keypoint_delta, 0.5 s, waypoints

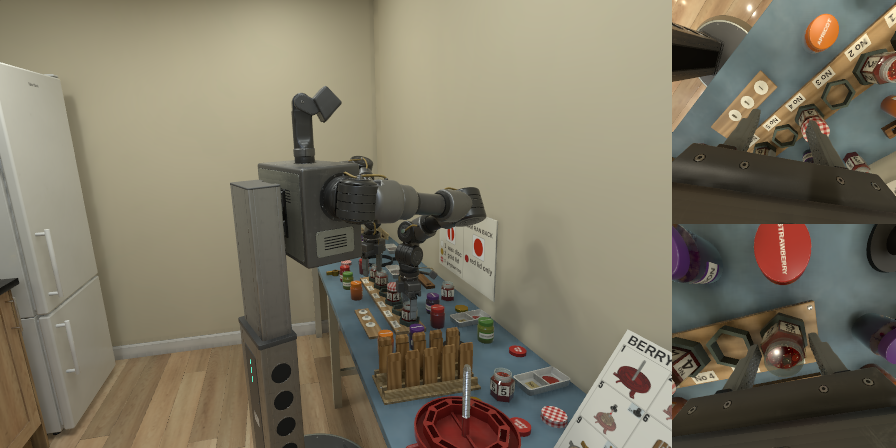R 231 630 1305, 0 100 0, 17 0 -99, 67. L 116 528 1454, 0 100 0, 73 0 68, 64. Base. Camera 692, -1 22 97, 100 5 0

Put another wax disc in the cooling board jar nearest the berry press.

R500500499500500506500500497 L500500500465500467535500533 B500500500
